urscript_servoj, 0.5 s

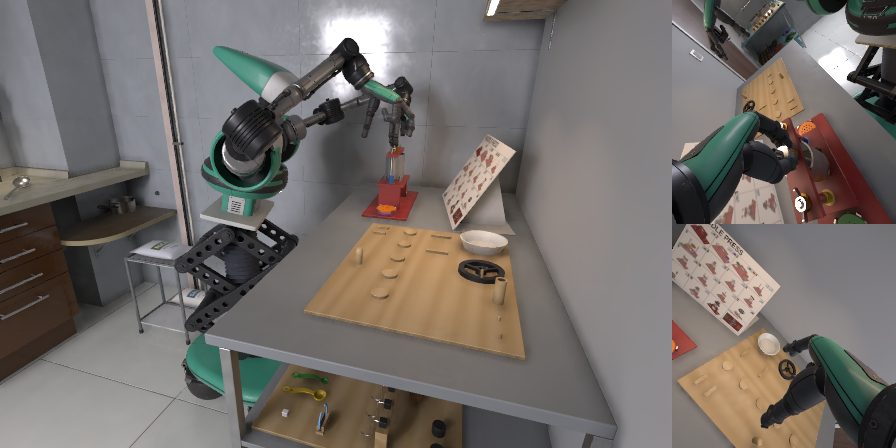R joints 151 66 -95 115 -86 90 -132, 470 -235 328, 6 0 -100, 100 1 6, 96, tips 15 -12 123, 23 104 125, 6 106 126, -10 40 66, -21 39 59. L joints 126 45 -93 75 137 -91 -64, 533 171 244, 0 0 -100, 19 98 0, 15, tips 21 -33 123, 24 -60 124, 6 -66 125, -10 -43 56, -22 -42 50. Torso joints 164. Base. Camera 387 -1264 447, -5 94 -35, 100 5 0
servoj([2.6324, 1.1543, -1.6543, 1.9995, -1.5055, 1.5752, -2.3079]) # right
rq_move(0) # right
set_thumb([0.015, -0.012, 0.123]) # right
set_index([0.023, 0.104, 0.125]) # right
set_middle([0.006, 0.106, 0.126]) # right
set_ring([-0.010, 0.040, 0.066]) # right
set_little([-0.021, 0.039, 0.059]) # right
servoj([2.2034, 0.7890, -1.6315, 1.3071, 2.3880, -1.5958, -1.1198]) # left
rq_move(215) # left
set_thumb([0.021, -0.033, 0.123]) # left
set_index([0.024, -0.060, 0.124]) # left
set_middle([0.006, -0.066, 0.125]) # left
set_ring([-0.010, -0.043, 0.056]) # left
set_little([-0.022, -0.042, 0.050]) # left
set_torso([0.164])
set_base([0.000, 0.000, 0.0000])

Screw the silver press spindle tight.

servoj([2.4805, 1.1839, -1.7231, 1.9227, -1.6317, 1.4173, -2.4005]) # right
rq_move(39) # right
set_thumb([0.015, -0.002, 0.125]) # right
set_index([0.024, 0.095, 0.126]) # right
set_middle([0.006, 0.095, 0.126]) # right
set_ring([-0.010, 0.040, 0.065]) # right
set_little([-0.021, 0.039, 0.058]) # right
servoj([2.2058, 0.7825, -1.6321, 1.2959, 2.3832, -1.5956, -1.1212]) # left
rq_move(199) # left
set_thumb([0.021, -0.030, 0.124]) # left
set_index([0.023, -0.064, 0.125]) # left
set_middle([0.006, -0.069, 0.126]) # left
set_ring([-0.010, -0.042, 0.056]) # left
set_little([-0.021, -0.041, 0.051]) # left
